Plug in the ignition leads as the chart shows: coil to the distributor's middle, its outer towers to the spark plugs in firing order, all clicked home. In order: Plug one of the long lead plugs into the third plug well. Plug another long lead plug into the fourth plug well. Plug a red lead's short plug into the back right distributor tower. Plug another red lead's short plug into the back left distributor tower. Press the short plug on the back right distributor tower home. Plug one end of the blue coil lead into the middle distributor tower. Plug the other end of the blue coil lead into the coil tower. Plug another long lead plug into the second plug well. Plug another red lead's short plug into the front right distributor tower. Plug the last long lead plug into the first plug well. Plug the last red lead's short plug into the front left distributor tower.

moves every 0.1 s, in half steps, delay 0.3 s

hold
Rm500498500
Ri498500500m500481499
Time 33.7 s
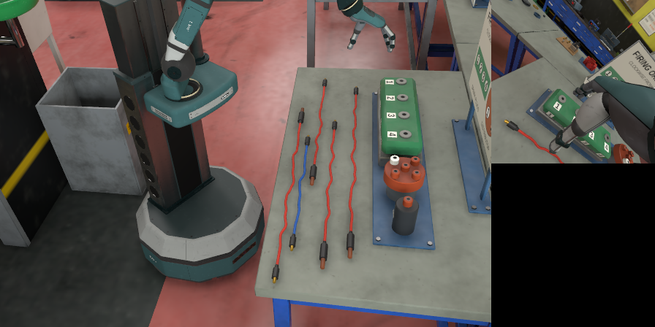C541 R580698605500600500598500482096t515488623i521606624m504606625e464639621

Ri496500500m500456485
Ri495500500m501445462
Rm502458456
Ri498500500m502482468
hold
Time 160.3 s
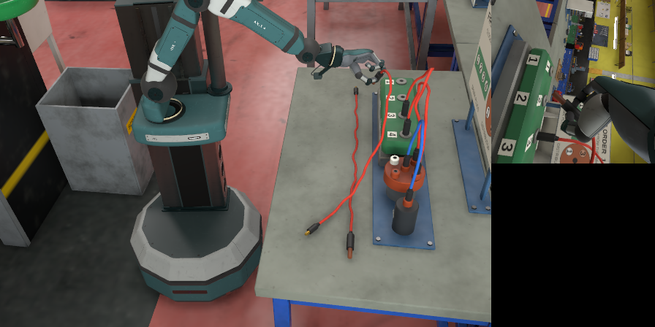C541 R585711578566548442573476563004t519532607i518557610m507545562e456642594

R530500503465494486500
R537506498468496489500
R547514490472498491500t499518488
R552520484478500496500
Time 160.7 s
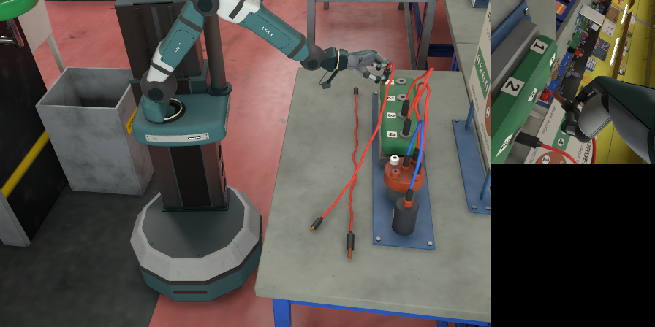C541 R591709579573525437567485573004t519532607i518557610m507545562e462646595

R548520483484502498500
R531514488491500498500
R514506495496500499500
hold
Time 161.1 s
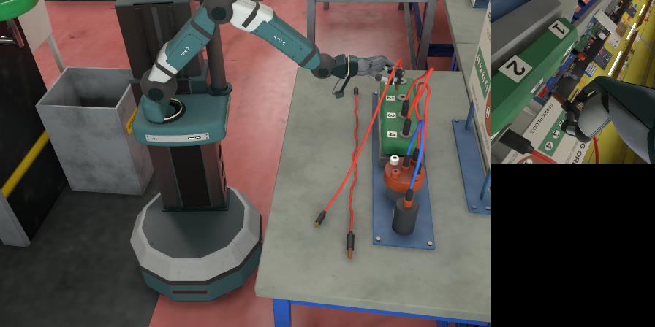C541 R602711576575506434566498575004t519532607i518558610m507545562e473655594

hold
hold
hold
hold
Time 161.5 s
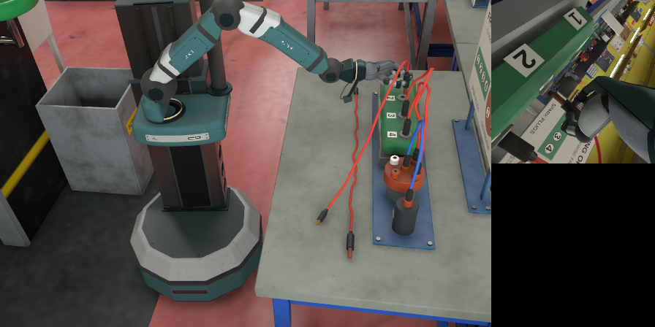C541 R605713575575504434566500575004t519532607i518558610m507545562e475657593

hold
R500504500498500503500
R499508502496500509500t498518488i506475480
R499510504494500511500
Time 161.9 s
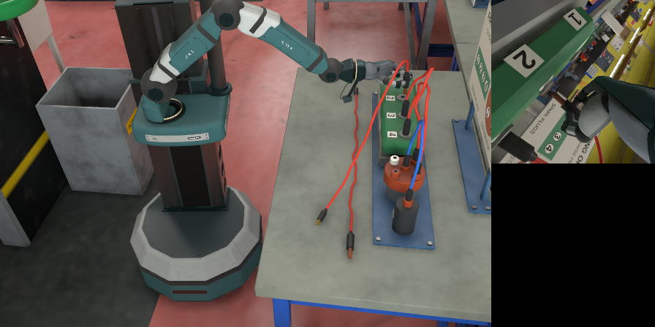C541 R605713575575504434566500575004t519532607i518558610m507545562e475657593

R499508504496498509500
R499510502497500508500
R500510500
R500512500
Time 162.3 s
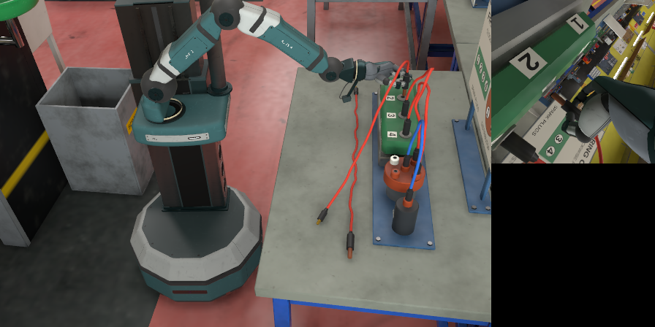C541 R605714575575506434566505575004t518532607i518558610m507545562e474656594

R500512500
hold
hold
hold
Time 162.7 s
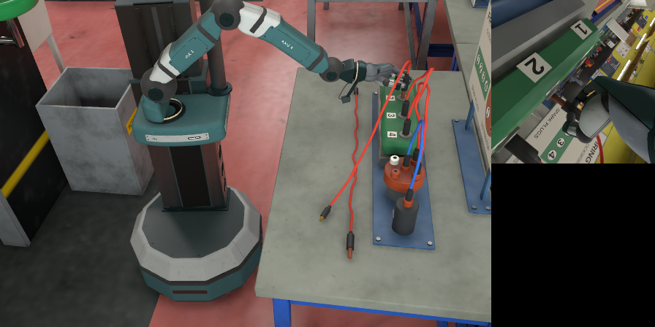C541 R605716576575507434565508575004t516532607i518558610m507545562e475657594

hold
R500498500
R500492500
R500494503
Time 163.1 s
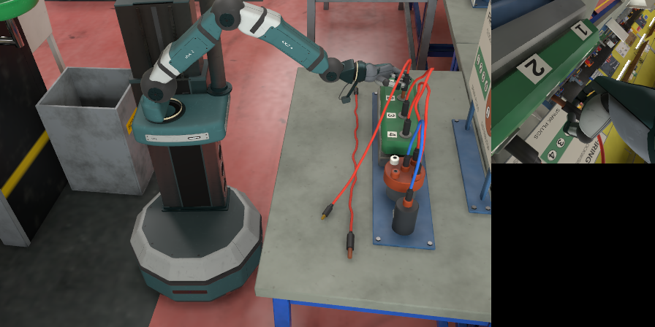C541 R605717576575507434565507575004t515532607i518558610m507545562e475657594

R502500504
R500508503500500500500
R500512500
hold
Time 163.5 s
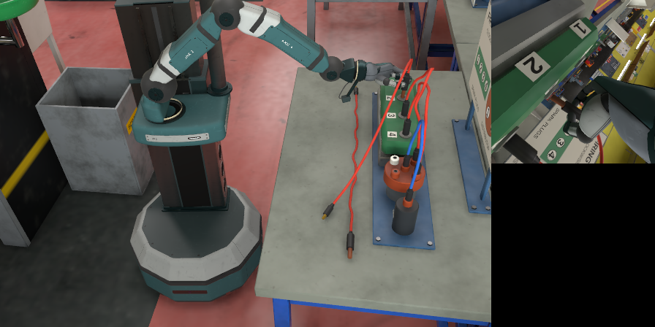C541 R605716576575507434565508575004t515532607i518558610m507545562e474656594

R500508500
R500508500499500502500
Rt503517489
hold
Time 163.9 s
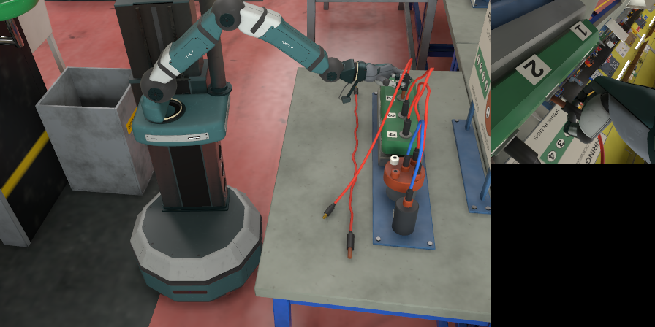C541 R605717576575507434565507576004t515532607i518558610m507545562e475657594

hold
R500500500
R500492500
R500486500
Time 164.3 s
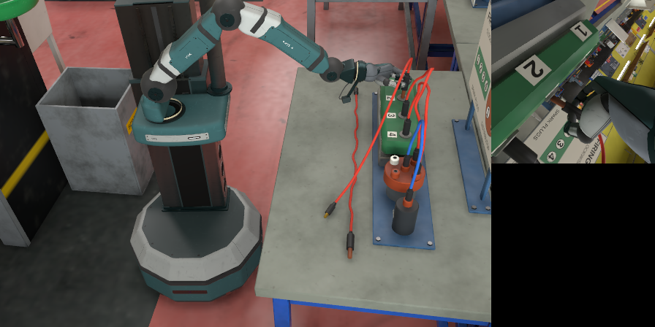C541 R606717576575507435565508576004t515532607i518558610m507545562e475657594

R498484499
R498490499
R500496500
hold
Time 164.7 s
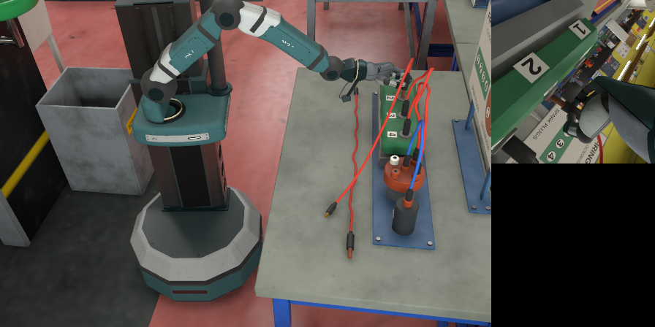C541 R606715576575507435565508576004t516532607i518558610m507545562e474656594

hold
hold
hold
R498498499504500495500
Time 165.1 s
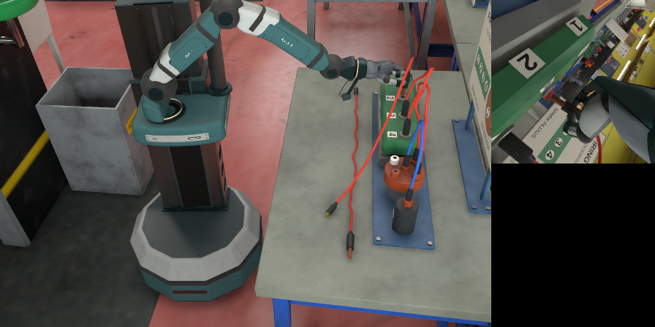C541 R606714576575507435565508576004t516532607i518558610m507545562e474656594

R498498499509502492500
R497500498512502491500
R497500498511502488500
R497500498510502490500
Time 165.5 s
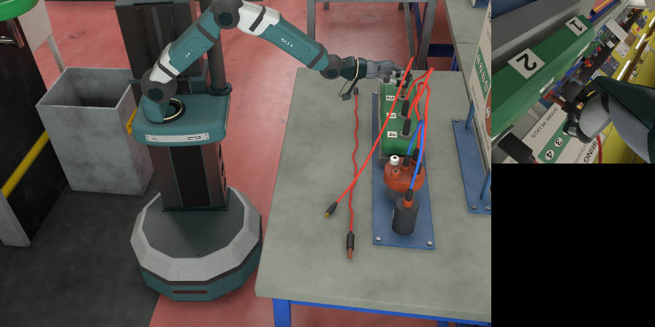C541 R605714576575507434565505576004t516532607i518558610m507545562e474656594

R498500499509500492500
R498500499
hold
hold
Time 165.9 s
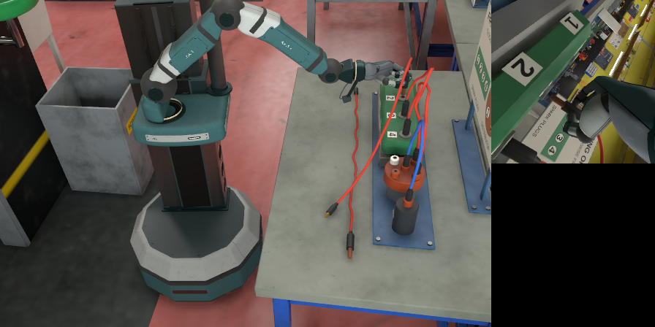C541 R605714576575507434566495575004t516532607i518558610m507545562e475657594

hold
R500500500500500500500
hold
R500502500
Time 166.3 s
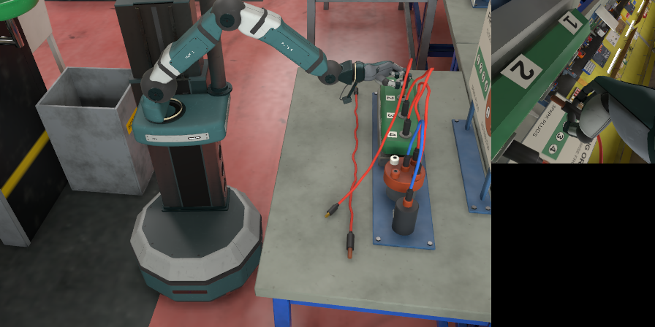C541 R605714576575507434566492575004t516532607i518558610m507545562e475657593

R500508500500500503500
R500512500501500506500
R500512500
R500510500
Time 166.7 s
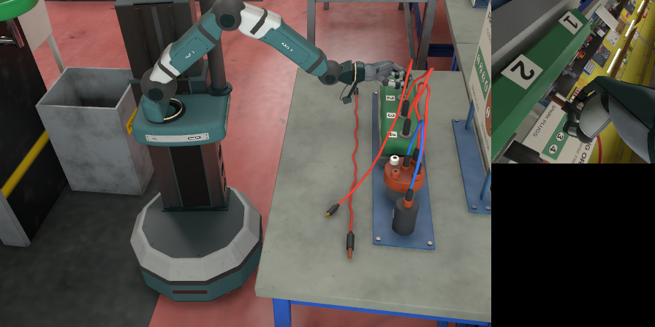C541 R605714576575507434566492575004t516532607i518558610m507545562e475657593

R500510500
R500508500t503517489i506475479
hold
hold
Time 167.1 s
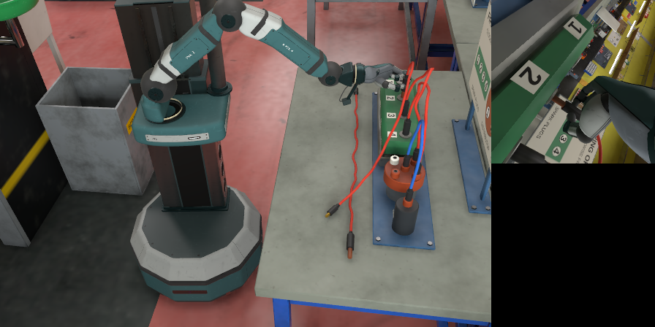C541 R605717576575509434566494575004t516532607i518558610m507545562e476658593

hold
hold
R497506500
R496514499
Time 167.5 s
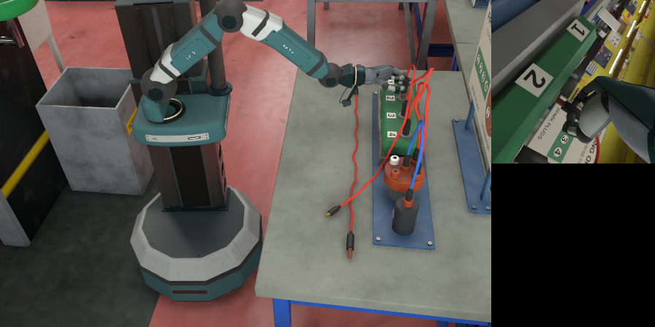C541 R605718576575509434566494575004t517532607i518557610m507545562e476658593

R496520499
R498524499
R500526500
R498528499
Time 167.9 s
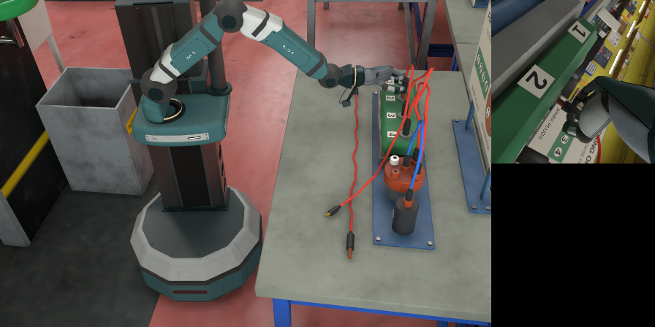C541 R605719576575509434566493575004t516532607i518558610m507545562e477659593

R498532499
R501536498
R500526500
hold
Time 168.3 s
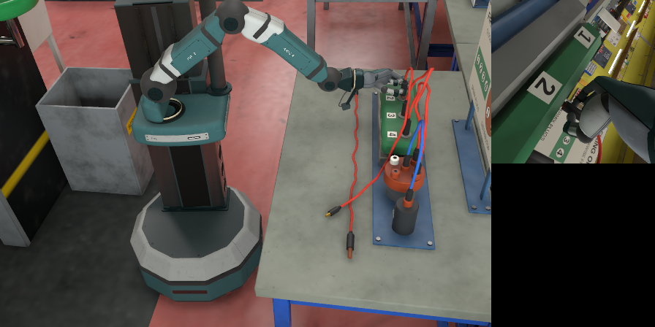C541 R605721576575508434566493575004t515532607i518558610m507545562e478660593

hold
R498512499t505519487i506476482
R500506500
R500500500
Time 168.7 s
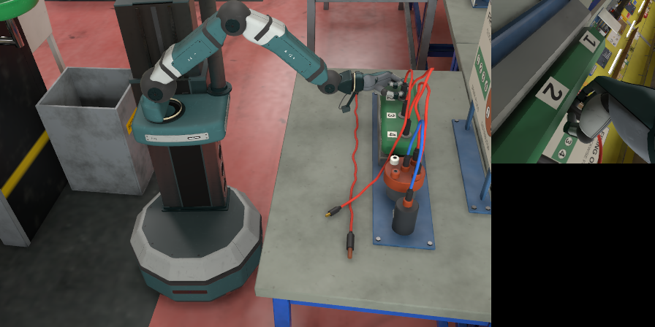C541 R605724576575508434566493575004t515532607i518558610m507545562e479661593

R500494500
hold
hold
hold
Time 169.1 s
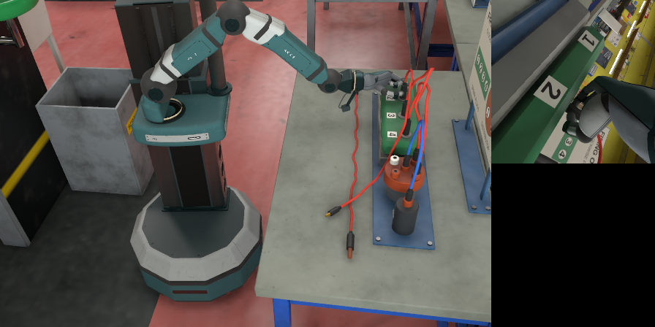C541 R605723576575509434566494575004t517532607i518558610m507545562e478661593

Rt501510494i503486492
Rt499500500i500499500
Rt500498500i500502500
Rt500495501i500503499
Rt499490500i499512498m500499503
Rt499490498i499512497m500498507
Rt499496498i499507498m500498507
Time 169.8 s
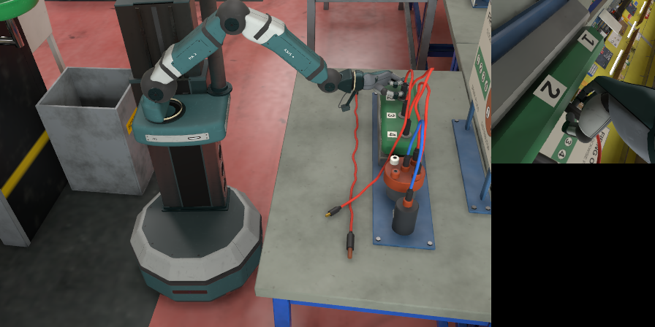C541 R605723576575509434566494575007t517531608i518560610m507545562e478660593

Rt501503499i500500499m500499507
R490498507m500501505
R473496522500498500500m500501504
R462492531500496500500t500501500
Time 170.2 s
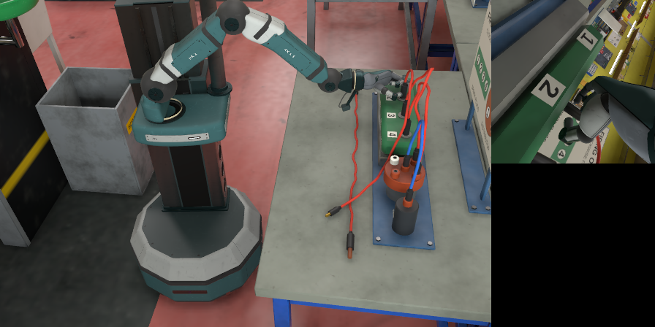C541 R605723576575509434566494575021t516521606i517571607m507543568e478660593

R460494533500496500500
R472494524500496500500
R486498512
hold
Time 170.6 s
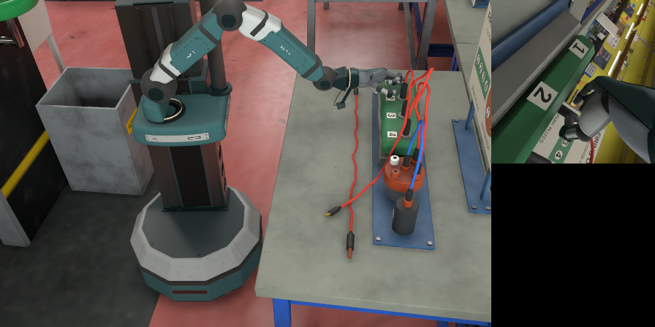C541 R600722580576509436565494576016t517525606i517569607m507544574e475657595

hold
hold
R486496479506504502500
R471494458512508507500
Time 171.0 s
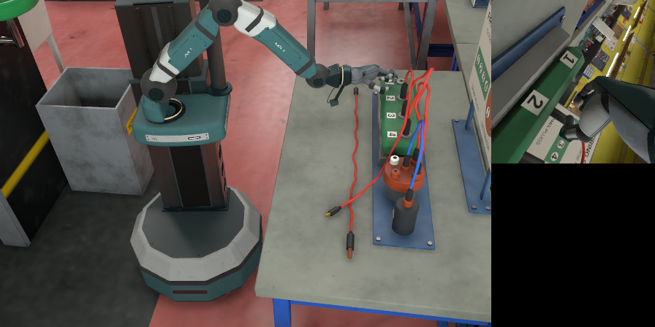C541 R597721583577509437563494577016t517525606i517569607m506544574e473655596

R454490435519512512500
R443490422522516514500
R433488412525520514500
R429488414526520515500
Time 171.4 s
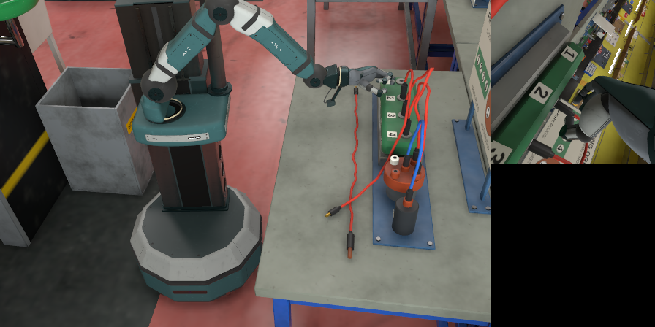C541 R593721577575515435566491574016t517525606i517569607m506544574e470652594

R424488418526522512500
R421488418524522511500
R420490420524522511500
R416490422524524511500
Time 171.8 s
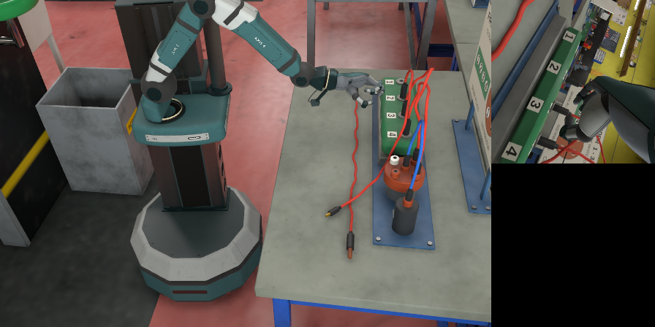C541 R578719560563534430577486563016t517525606i517569607m506544574e460644590

R415490424523524510500
R414490425524526508500
R412490427524528508500
R410490427522528507500
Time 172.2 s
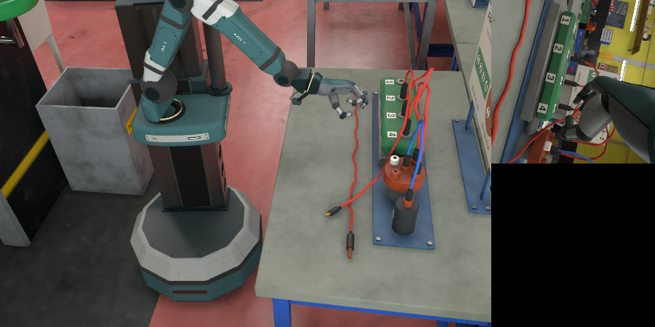C541 R558717543547552429588482544016t517525606i517569607m506544574e444637588

R408490429521528506500
R408490429522530504500
R407492430522532504500
R407492430522532504500
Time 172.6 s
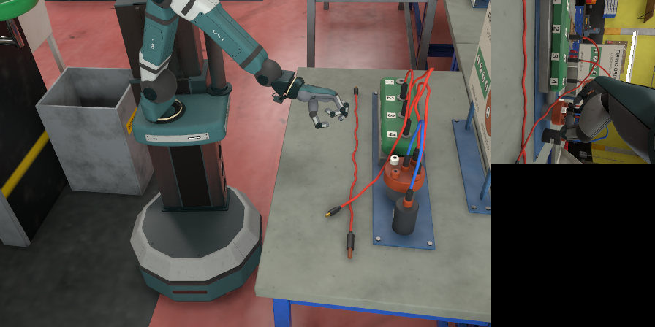C541 R542716531532564431595480526016t517525606i517569607m506544574e435634588

R406492432520532503500
R406492432520534503500
R406492435520534503500
R406490435519534502500
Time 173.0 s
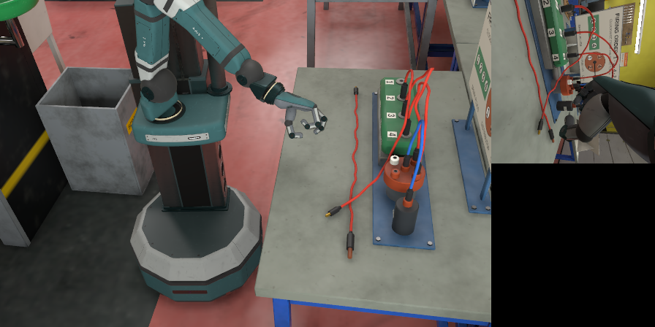C541 R520715516514577438598480498016t517525606i517569607m506544574e423631590

R408492436517534500500
R409492434518534499500
R411492436518534499500
R410492437517536498500t500499500
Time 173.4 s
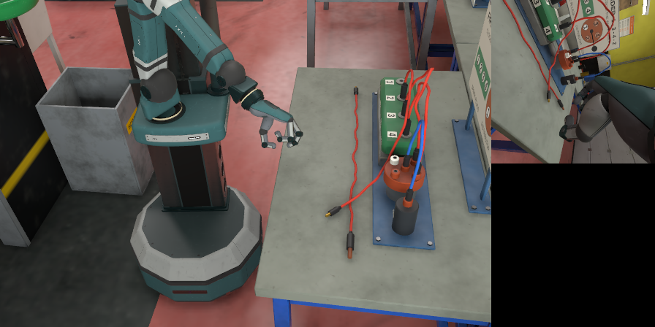C541 R501714504500585448594483472016t517525606i517569607m506544574e418630592

R410494437517536498500
R410492437517534498500
R411494438515534496500
R410494440515534496500
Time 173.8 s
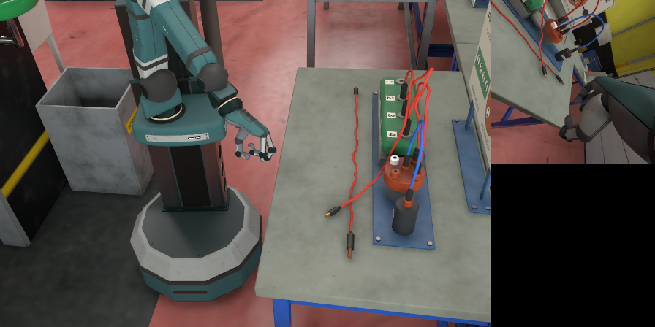C541 R485713494491591459585486450016t517525606i517569607m506544574e417630593

R412494441515534496500
R418494443514532495500
R432496454510526497500
R448496466507518498500
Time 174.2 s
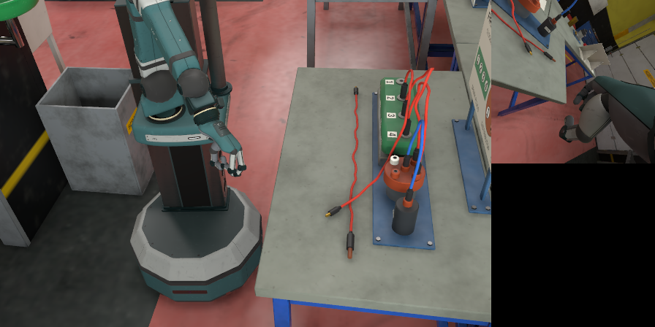C541 R468712483486595474570491429017t517524606i517569607m506544574e417631590

R470498480503510500500
R486500492
hold
hold
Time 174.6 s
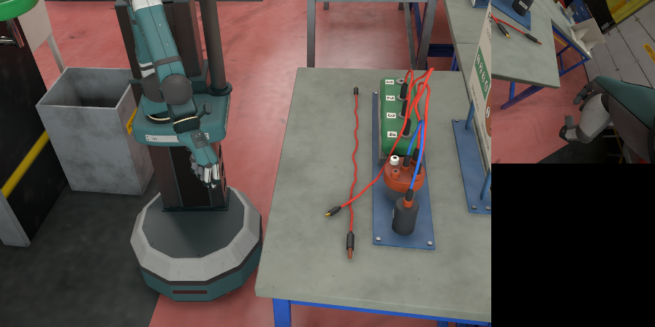C541 R456711476485597483557495418017t517524606i517569607m506544574e417631585

hold
hold
hold
R500498497
hold
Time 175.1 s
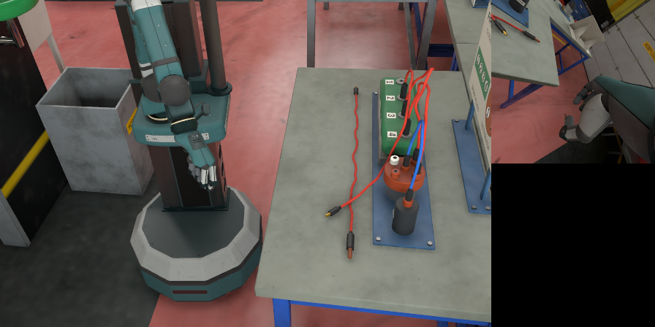C541 R455711475484597483556495417017t517524606i517569607m506544574e417631585

R500500500
hold
hold
B500500496
B500500486
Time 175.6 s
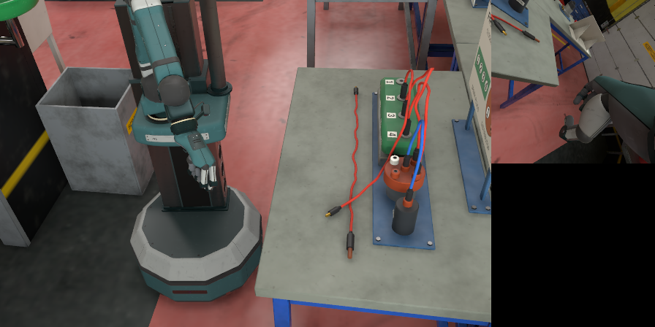C541 R455711475484597483556495417017t517524606i517569607m506544574e417631584

B500500470
R498500499 B500500455
R497500498 B500500443
B500500434
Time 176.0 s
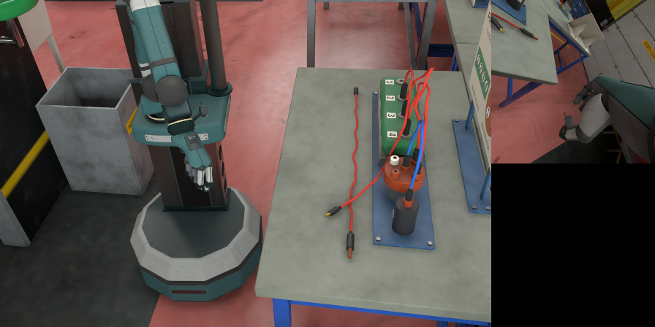C541 R451711474484597483554495416017t517524606i517569607m506544574e417631585

R499500502 B500500427
R499500502 B500500425
B500500427
B500500434
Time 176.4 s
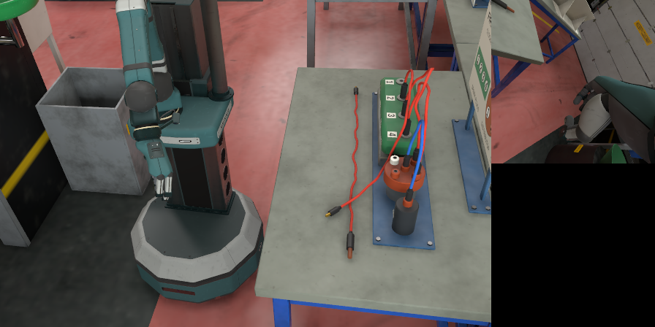C541 R427711469481597486539495408017t517524606i517569607m506544574e413631584

B500500442
B500500454
R500500500 B500500468
B500500484
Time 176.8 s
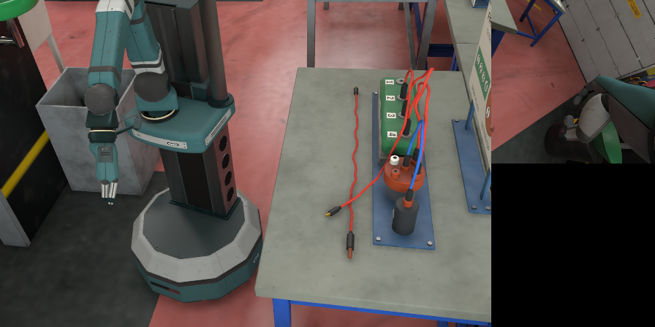C541 R397711470479597490519495402017t517524606i517569607m506544574e407631585

R503500500 B495500496
B483500501
B467500501
B454500501
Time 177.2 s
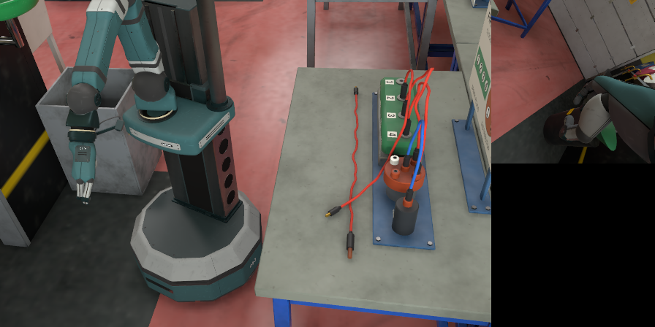C541 R386711472478597492511495401017t517524606i517569607m506544574e404631587

B445500501
B441500500
B441500500
B446500500
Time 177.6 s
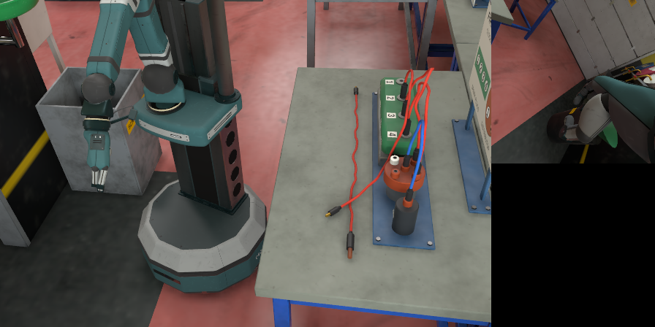C541 R395711487478597492512495401017t517524606i517569607m506544574e413631602

B456500500
B470500500
B485500500
B496500503
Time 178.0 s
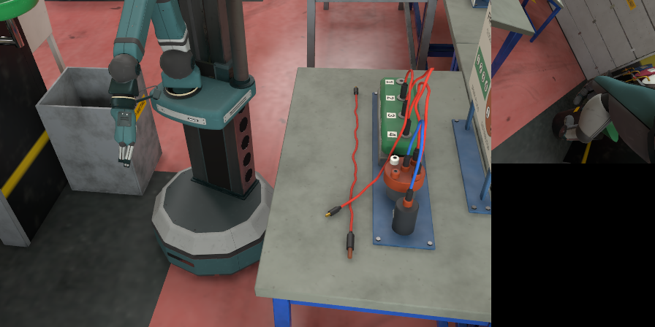C541 R406711505478597492511494401017t517524606i517569607m506544574e422631617

B501500508
B501500516
B500500524
R502498501 B500500532
